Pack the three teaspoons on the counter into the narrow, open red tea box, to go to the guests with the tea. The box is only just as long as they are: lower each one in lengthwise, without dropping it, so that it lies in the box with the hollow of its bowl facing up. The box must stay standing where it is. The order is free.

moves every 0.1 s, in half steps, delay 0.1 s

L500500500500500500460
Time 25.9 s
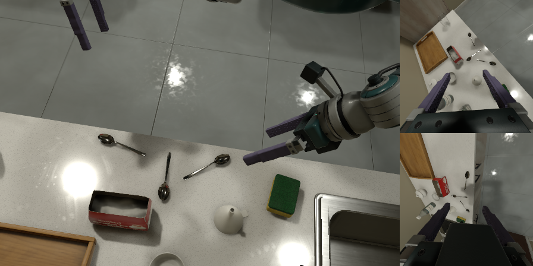C560 R455666404526589462526531591080e448629479 L536655334443581514557527578080e608598365

L494506501500494500460
L486514503502486500460
L477524505503476497460
L468532505503468495460
L463538507503462497500
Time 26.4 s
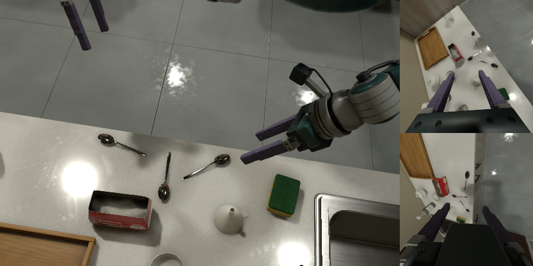C560 R455666404526589462526531591080e448629479 L533659335443581508548525584055e608597365

L461540509503460497500e489500488
L463538509504460499500e488508484
L463538511504460499500
L464540513506458499500
L464540513506458499500
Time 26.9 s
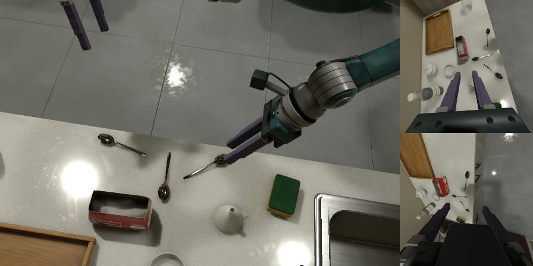C560 R455666404526589462526531591080e448629479 L523669337445583491518522596028e605598362

L466538512506458499500
L468540512504458501500
L468542514504458501500
L468540514504458501500
L469538516504458501500
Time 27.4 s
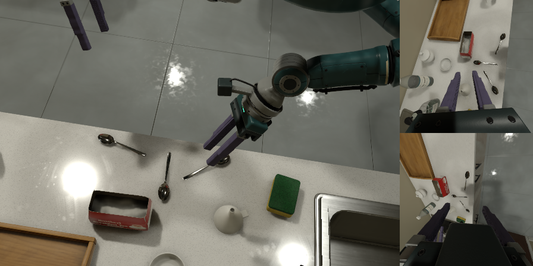C560 R455666404526589462526531591080e448629479 L515679341450584477483517597028e598608354

L471540517504458501500
L474540519505458503500
L474540519503458505500
L474542522502460508500
L474540522500460510500
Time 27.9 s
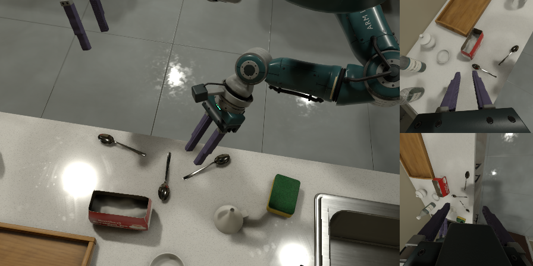C560 R455666404526589462526531591080e448629479 L508689345459584464450512586028e585625350

L479534523500466508500e449548504
L485524516499476506500e449510491
L489516513499486506500e446474478
L492514510499488504500e438456473
L496514507499488502500e433454479
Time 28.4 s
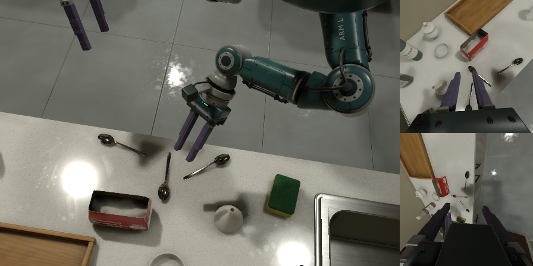C560 R455666404526589462527531591080e448629479 L503696350462581455431508572028e572633349

L499512502499486502500e438462488
L496520507497480505500e427478497
L489530515496472507500e414506512
L483538524494466510500e408532528
L482542529492462510500e417552540
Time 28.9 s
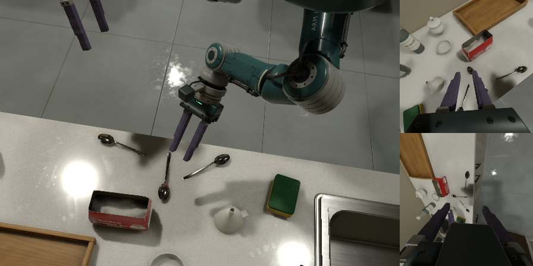C560 R455666404526589462526531591080e448629479 L501701352467577446419507559028e554626347

L484542528490462511500e430562551
L486544528488462511500e440562559
L486546530488464511500e438554568
L485546532486464509500e438550576
L488546529485466508500e445544581
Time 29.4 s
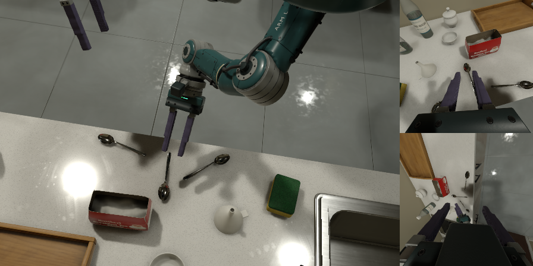C560 R455666404526589462526531591080e448629479 L497712359480569430404502529028e536640360

L489542525487470507500e459538577
L492536518491478504500
L496528511494488501500
L499518504498494500500
hold
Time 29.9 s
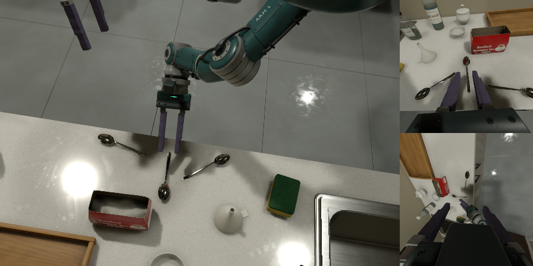C560 R455666404526589462526531591080e448629479 L495721364492562422401501510028e527649378

L500502500
hold
L500500500
L500502500
L499512494
L497526486
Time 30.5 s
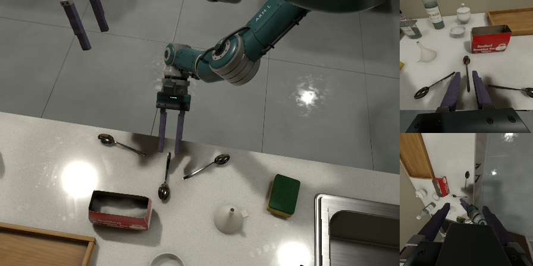C560 R455666404526589462526531591080e448629479 L495722364493561421400500509028e527650379

L497540478
L496546476
L497542478
L496532484
L497524488
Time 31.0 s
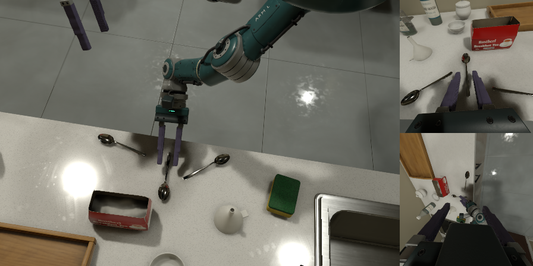C560 R455666404526589462526531591080e448629479 L494731359493561421400501509028e528653384

L498518492
L499508496500502502500
hold
hold
hold
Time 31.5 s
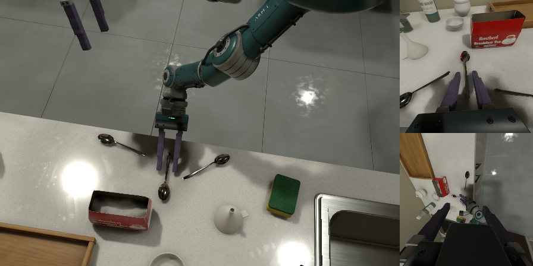C560 R455666404526589462526531591080e448629479 L494735358492561421400500510028e529655386

L500500500500500500472
hold
hold
hold
hold
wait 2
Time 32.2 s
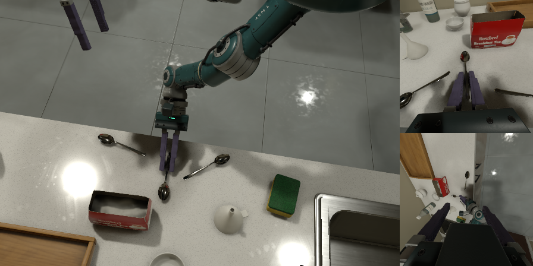C560 R455666404526589462526531591080e448629479 L494735358492561421400500510013e529655386

hold
L500494500
L500482502
L499464502502502500500
L499444504504504499500
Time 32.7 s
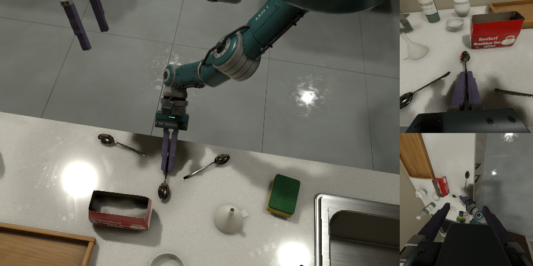C560 R455666404526589462526531591080e448629479 L494733358492561422401500510006e529654384

L496426501508510498500
L493408497512516497500
L489404490518522496500
L487408487521528493500
L486422483521532491500e530416427
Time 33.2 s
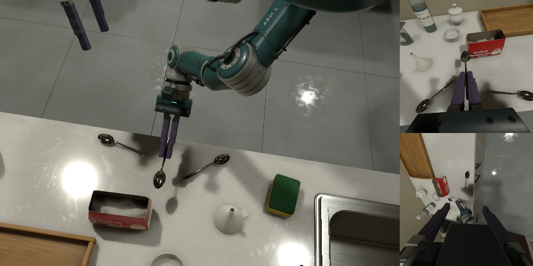C560 R455666404526589462527531591080e448629479 L493714358484569429402499521006e530641365

L486434483521534491500e537418438
L487444480521534491500
L487450478521534491500
L485456479520534489500
L487458478518534488500
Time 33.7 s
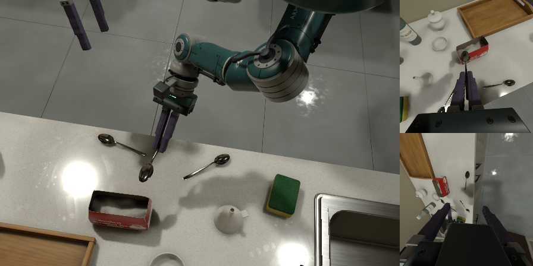C560 R455666404526589462527531591080e448629479 L489698354472581449412500548006e541622350

L486460477516536488500
L486464475514536489500
L485466473514536489500
L487468472512536489500
L487468470508540490500
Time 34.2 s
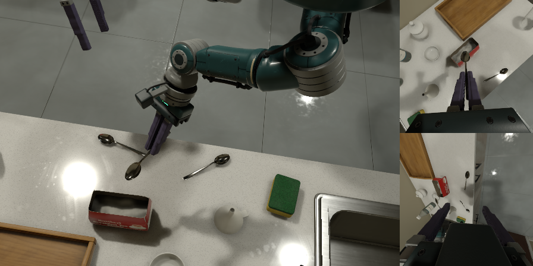C560 R455666404526589462527531591080e448629479 L486688348469590470431500572006e550610345

L487468470504540493500
L484470469503540495500
L484472467501542498500
L485474464500542500500
L485474464498542500500
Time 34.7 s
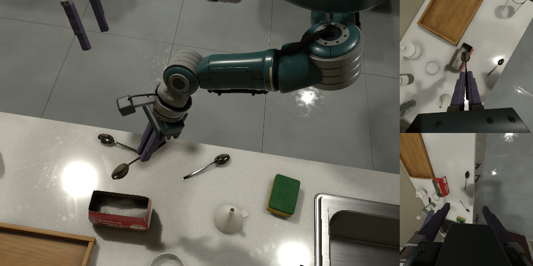C560 R455666404526589462527531591080e448629479 L482681340467593486459499591006e554606345

L485478464498542500500
L486480466498542500500
L486482466500540500500
L486484468500536498500
L490488474498530500500
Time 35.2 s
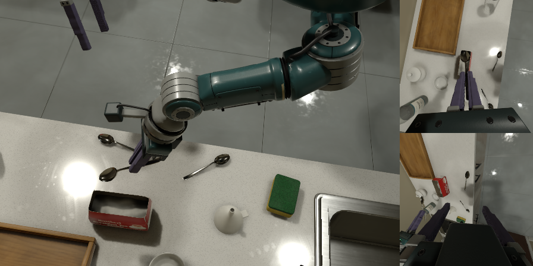C560 R455666404526589462527531591080e448629479 L479675331464593498493500600006e553607345

L493492481498524500500
L495496489498516500500
L497498495
L500500498500502500500
hold
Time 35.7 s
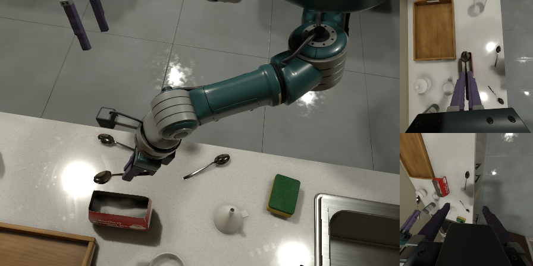C560 R455666404526589462526531591080e448629479 L477673327464593504511500599006e549608346

hold
hold
R500506500e500508500 L500506500e500508500
R500520500e500520500 L500518500e500522500
R500536500e500536500 L500534500e500536500
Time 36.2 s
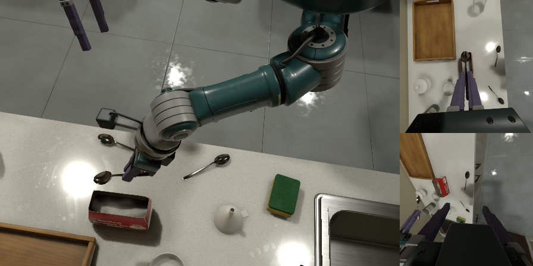C560 R455666404526589462527531591080e448630479 L477673327464593504511500599006e549608346

R500548500e500546500 L500548500e498546500
R500560500e502554501 L500560500e498554500
R500554500e502548501 L500554500e498550500
R500544500e500542502 L500544500e500542500
R500538500e498540500 L500538500e500540500
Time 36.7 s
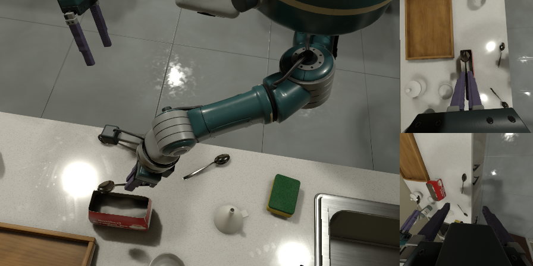C560 R455678404526589462527531591080e449641479 L477685327464593504511500599006e549620346

R500546500e500546500 L500546500e500546500
R500546500e500546500 L500546500e500546500
R500546500e500546500 L500546500e498546500
R500544500e500546500 L500544500e500546500
R500542500e500544500 L500542500e500544500
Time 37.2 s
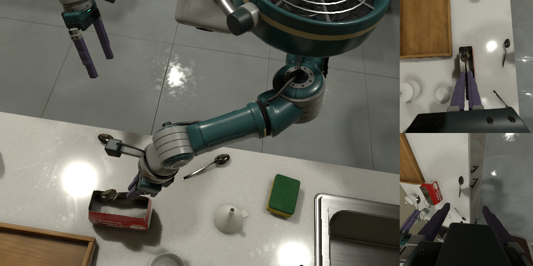C560 R455690404526589462526531591080e448652479 L477698327464593504511500599006e549631346

R500532500e498538499 L502534500e500538500
R500518500e498524499 L502518500e502524500
L500504500
hold
hold
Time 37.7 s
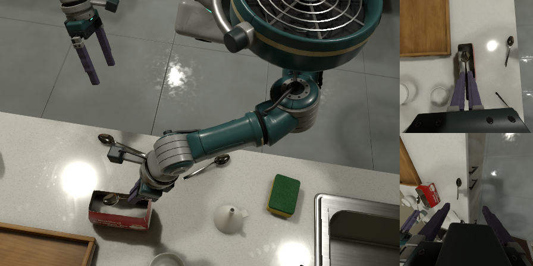C560 R455696404526589462527531591080e448659479 L477703327464593504511500599006e549638346

hold
R500500500
L498504500500500498500
L490518502499500496500
L482534502500500492500
L474552504500500490500
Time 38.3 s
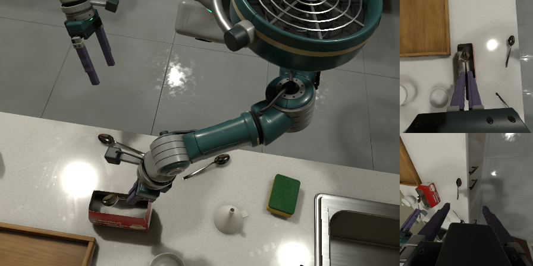C560 R455696404526589462527531591080e448659479 L476704327465594504511500599006e548639346

L470564503498500492500
L472574502
L478570501
L488556501500500510500
L496538499501500520500
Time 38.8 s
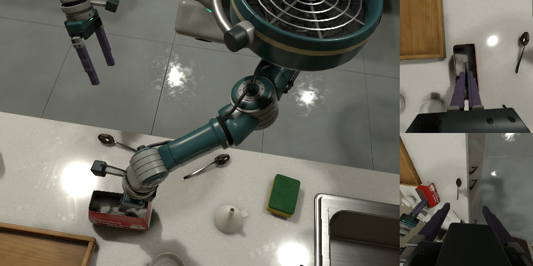C560 R455696404526589462526531591080e448659479 L470720328470595504511500599006e534648352

L505526497502500526500
L506520499504500526500
L506516501503500522500
L504512501502500516500
L502506501500500510500
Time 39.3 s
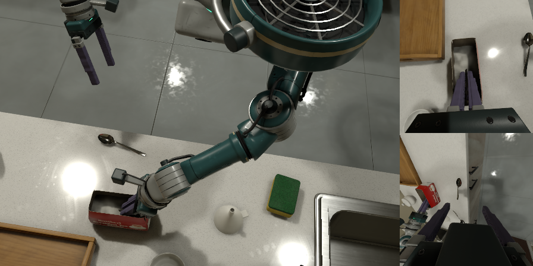C560 R455696404526589462526531591080e448659479 L470727328452587505511500599006e544654349

L502502500
hold
hold
hold
L500500500502500500510
L500500500500500500507
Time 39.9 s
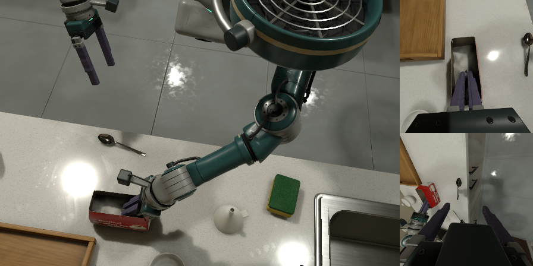C560 R455696404526589462526531591080e448659479 L471728328449586506511500599006e547655348

L500500500500500500500
hold
L500494500
L502480500
L506462499
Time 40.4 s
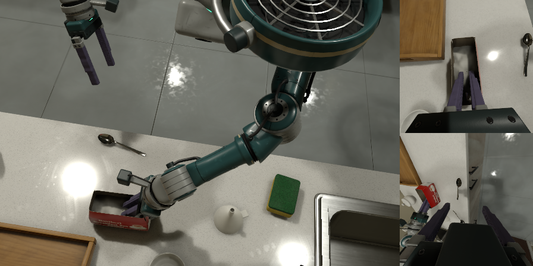C560 R455696404526589462526531591080e448659479 L471727328449586506511500599013e547654348

L510444498
L512436499
L512438499
L510452500
L506468499
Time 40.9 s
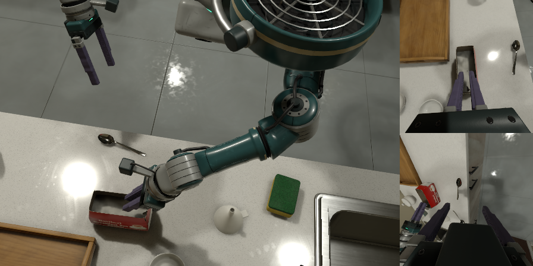C560 R455696404526589462526531591080e448659479 L473713328449586506511500599013e552647346

L502482501
L500492500
hold
hold
hold
L501490522501504506515
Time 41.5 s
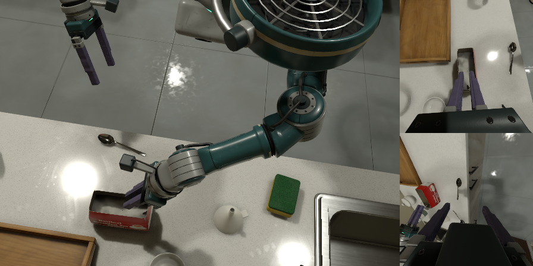C560 R455696404526589462526531591080e448659479 L474710327449586506511500599013e554645345

L503484547503508512500
L506490579503514520500
L505506601504518528500
L505520618507520531500
L504528620509520531500e531520503
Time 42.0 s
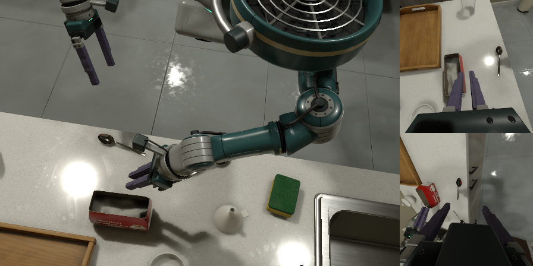C560 R455696404526589462526531591080e448659479 L474708338442581510518500598014e563645344

L501536617509520529500
L499542609510518526500
L495542583509514521500
L491538560505510513500
L491530531502504508500
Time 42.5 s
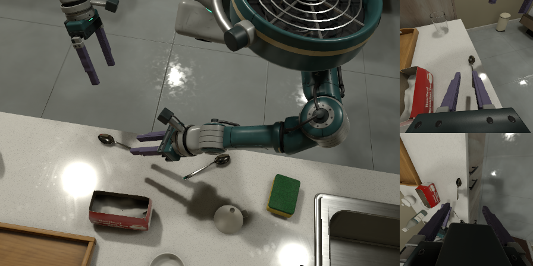C560 R455696404526589462526531591080e448659479 L475716366427563526533500594028e567652345

L492522518
hold
hold
hold
L494512501
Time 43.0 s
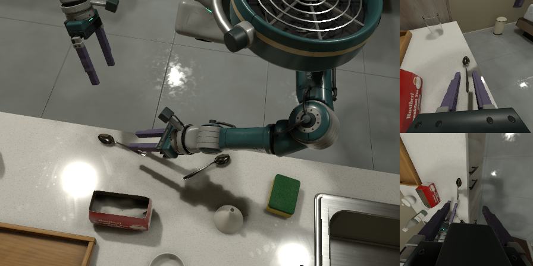C560 R455696404526589462526531591080e448659479 L473722372425559529536500593028e564656346

L487526505
L478542511e481542515
L476546510500502500500e482552521
L479544509
L483532506
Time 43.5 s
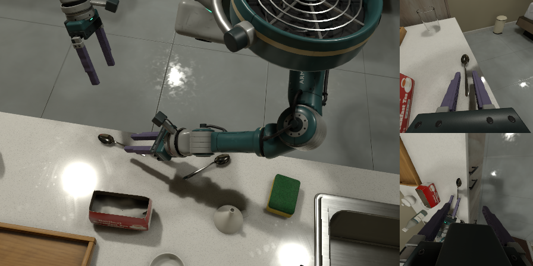C560 R455696404526589462526531591080e448659479 L469730374425559530537500593028e560663349

L488524503
L492518502
hold
hold
hold
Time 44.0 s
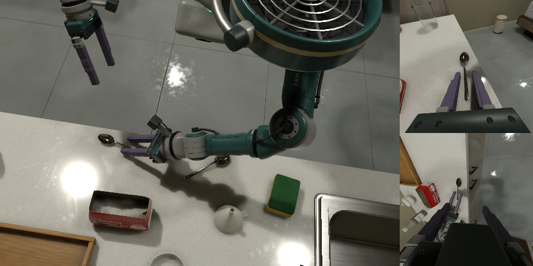C560 R455696404526589462526531591080e448659479 L466734375425559530537500593028e558669352

hold
hold
L499500496
L499500494
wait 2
L500500500
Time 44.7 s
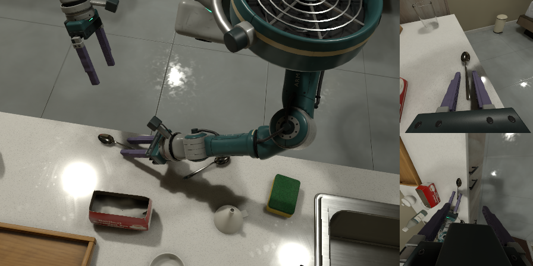C560 R455696404526589462526531591080e448659479 L466735374425559530537500593028e558669352

hold
hold
L500500500500498500472
hold
hold
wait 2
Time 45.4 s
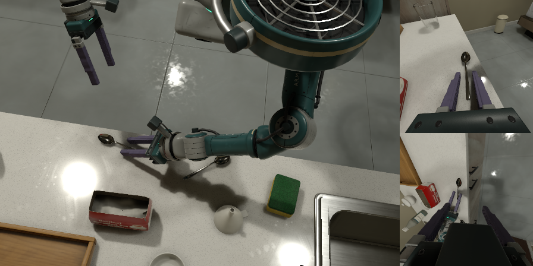C560 R455696404526589462526531591080e448659479 L466734375425559529536500593026e558669352

hold
hold
hold
L501492498
L501480498
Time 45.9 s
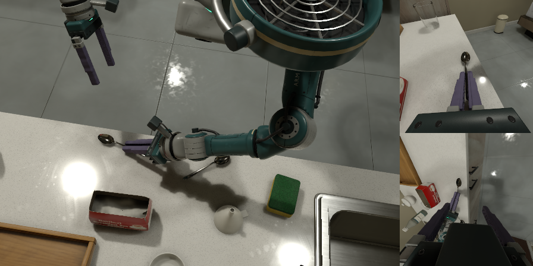C560 R455696404526589462526531591080e448659479 L466735374425559529536500593006e558669352

L502460489500500498500
L502438481499498494500e500436473
L507424461497494488500e510428473
L511420442493490481500
L516426426492488475500
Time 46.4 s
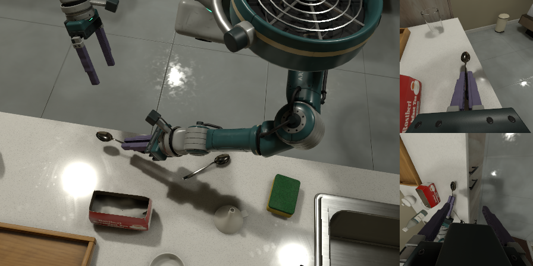C560 R455696404526589462526531591080e448659479 L467723370426562527535500594006e558657347

L517434416494486473500
L519444407493486471500
L520452401493486469500
L521458398492484467500
L522468400492484467500
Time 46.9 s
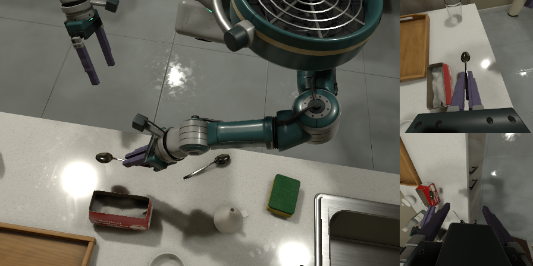C560 R455696404526589462527531591080e448659479 L472708349441579515523500597006e561645344

L520476409493486471500
L516486428495488477500
L511496450496492484500
L506502472498494490500
L505506485
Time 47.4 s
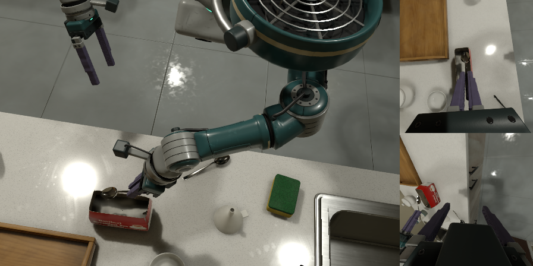C560 R455696404526589462527531591080e448659479 L476702329459591506513500599006e553640345

hold
hold
hold
L492514500499500496500
L485530499498500492500
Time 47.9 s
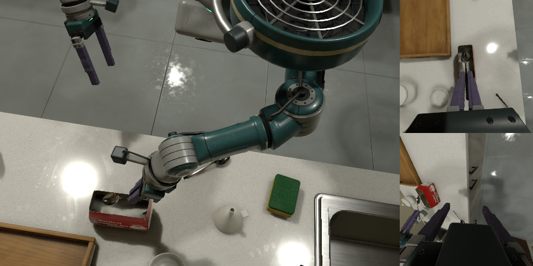C560 R455696404526589462526531591080e448659479 L477703327461592504511500599006e552640345

L478550501500500490500
L473562500498500490500
L472566502
L476562502
L484550500499500504500
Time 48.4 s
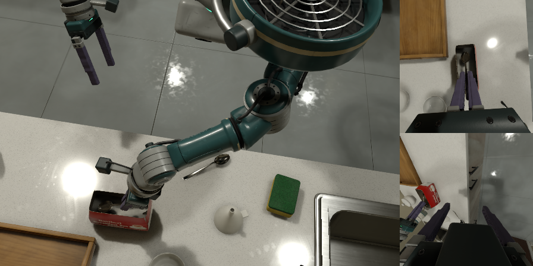C560 R455696404526589462526531591080e448659479 L471716327467594504511500599006e540646349

L492534500500500510500
L500524500502500518500
L506520499503500522500
L508516498503500520500
L506510499502500516500
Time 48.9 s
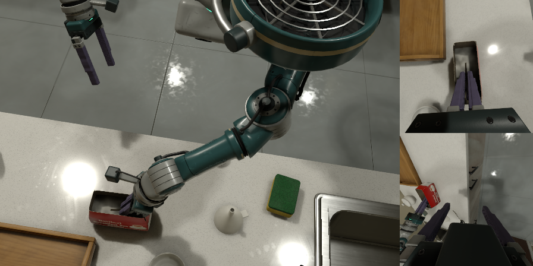C560 R455696404526589462526531591080e448659479 L470724327456590505511500599006e542652350

L502506501502500510500
L502504501501500504500
hold
hold
L501500498500500498510
